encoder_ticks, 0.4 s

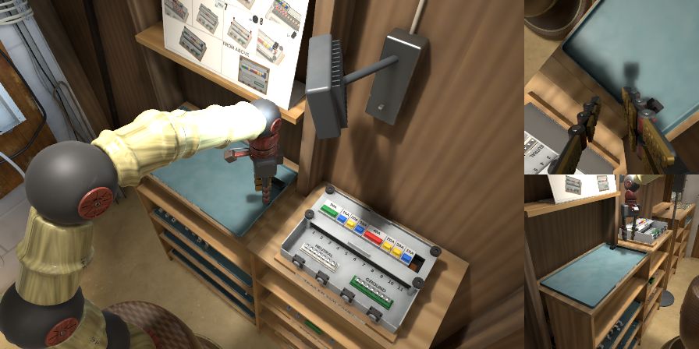R joints 7 0 27 92 0 60 41, 553 -61 88, 2 0 -100, 74 68 1, 33. Torso joints 14. Base. Camera 67 -388 919, 51 35 -79, 55 -83 -1
2125,2042,2357,3096,2047,2732,2511,33,14,0,0,2048

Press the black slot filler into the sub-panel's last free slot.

2122,2044,2357,3091,2044,2720,2574,19,14,0,0,2048
